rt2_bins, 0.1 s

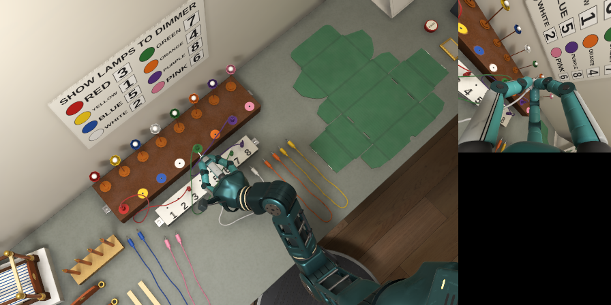R 551 -197 1030, 83 -43 -35, -19 -82 54, 6, tips 0 -13 153, 7 4 150, -11 7 153. Base. Camera 352 89 2211, 13 -27 -96, -91 -41 0

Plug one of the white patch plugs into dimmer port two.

0 132 144 120 135 130 128 255 128 128 128 128 128 128 128 127 128 128 128 128
